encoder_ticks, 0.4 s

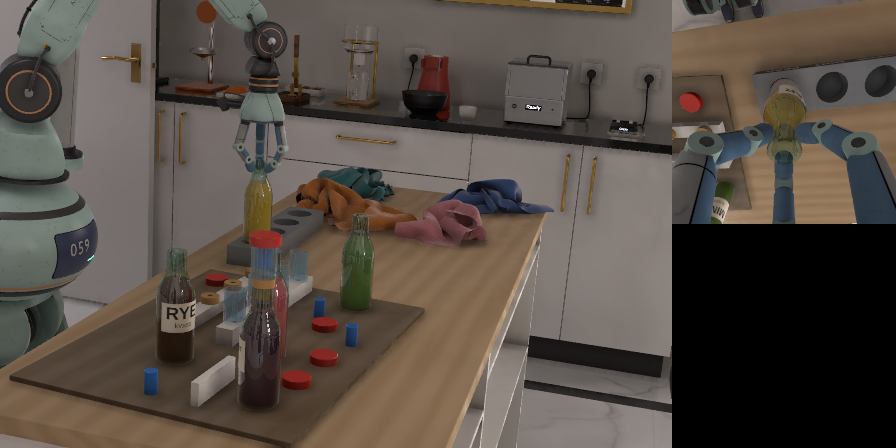R joints -33 19 114 -4 44 -17, 369 236 200, 0 -1 -100, 61 79 -1, 22, tips 0 -19 145, 17 10 145, -16 9 145. Torso joints 319. Base. Camera 1070 -1643 604, -26 93 -25, 96 29 6
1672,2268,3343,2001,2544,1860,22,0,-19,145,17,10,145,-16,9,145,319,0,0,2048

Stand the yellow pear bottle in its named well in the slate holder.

1673,2284,3352,2000,2519,1862,8,1,10,127,-19,-9,115,15,-12,119,319,0,0,2048
